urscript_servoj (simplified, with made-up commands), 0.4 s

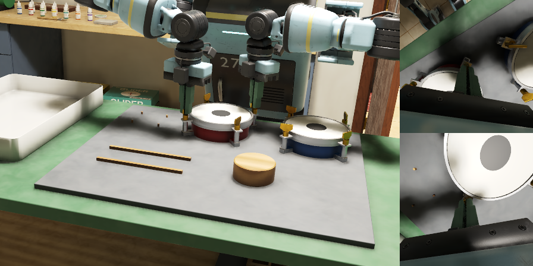R joints 141 31 -106 112 -75 79 89, 451 -109 85, -1 -1 -100, 21 98 -1, 3. L joints 129 23 -89 128 -81 89 -117, 335 50 86, 0 0 -100, 67 74 0, 3. Torso joints 358. Base. Camera 1582 205 489, -90 -22 -37, -25 97 5
right: servoj([2.4624, 0.5343, -1.8562, 1.9499, -1.3090, 1.3795, 1.5568])
right: rq_move(248)
left: servoj([2.2496, 0.3973, -1.5468, 2.2350, -1.4155, 1.5551, -2.0372])
left: rq_move(248)
set_torso([0.358])
set_base([0.000, 0.000, 0.0000])

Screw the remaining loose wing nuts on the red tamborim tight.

right: servoj([2.4641, 0.5337, -1.8598, 1.9536, -1.3180, 1.3772, 1.5708])
right: rq_move(203)
left: servoj([2.2474, 0.3926, -1.5477, 2.2317, -1.4101, 1.5566, -2.0453])
left: rq_move(199)
